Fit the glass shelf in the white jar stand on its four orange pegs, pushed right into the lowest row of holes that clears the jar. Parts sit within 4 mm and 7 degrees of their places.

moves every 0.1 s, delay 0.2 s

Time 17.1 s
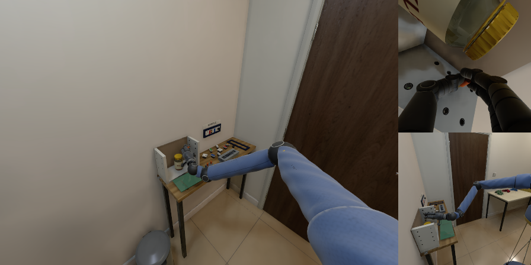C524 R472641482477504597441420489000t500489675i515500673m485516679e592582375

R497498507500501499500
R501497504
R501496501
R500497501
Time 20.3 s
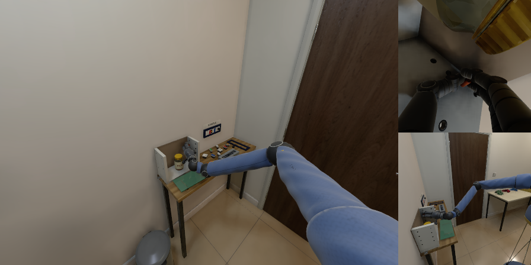C524 R474641489478504598439421490000t500489675i515501674m485517679e592582376

R498496497t500496500i500504500m500503500
R499495495t500492500i500512501m500505499
R504496488t500491501i500514503m500504499
R512497480500500501500t500492501i500513503m500500499e511498498
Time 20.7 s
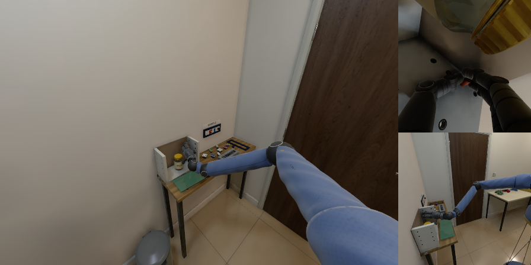C524 R474640488479504598440421490006t500484675i515505674m485521679e591582375

R521498468500501503500i500508503m500498500e521497493
R529498460499501504500t500499501i500505502e528498491
R534499453498502505500e532499488
R535499454498503507500e528502488
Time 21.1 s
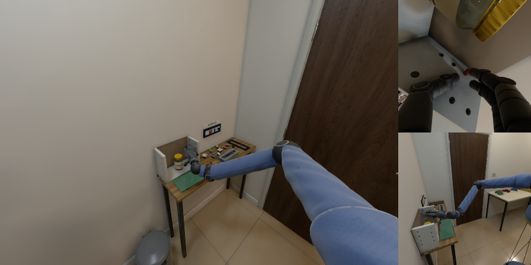C524 R482640476479505598442419492020t500477676i515518678m485521678e600580373

R528502467496505513500t500501500e521508489
R521505483494507520500e516516489
R514508495492508524500e512521490
R512509501491509525500e513523488
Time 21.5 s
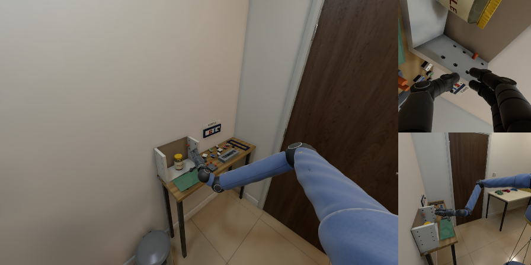C524 R494641462484508598459409501019t500478677i515519678m485520678e610582368

R511507503491509526500e514524487
R511507503491508526500e518524484
R511507503490508526500e521525481
R511507503490508526500
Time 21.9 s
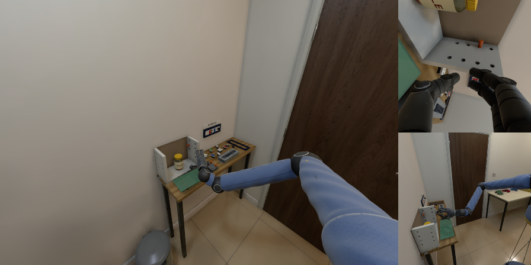C524 R500645464493517598498402517019t500478677i515519678m485520678e616591363

R511507503490508525500
R512507503491508525500
R511507503491508526500
R511508503490508526500e511537474
